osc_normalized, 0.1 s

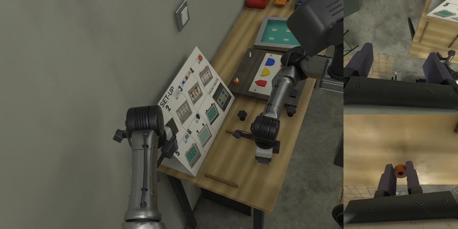R 321 -120 42, 0 1 -100, 17 -98 -1, 21. L 521 160 341, 0 0 -100, 0 -100 0, 94. Base. Camera 169 467 1041, 43 -49 -75, -87 -46 -20

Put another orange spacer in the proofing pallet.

[0.052, -0.103, 0.097, 0.000, 0.000, 0.000, 0.74, 0.000, 0.000, 0.000, 0.000, 0.000, 0.000, -1.00, 0.000, 0.000, 0.000]
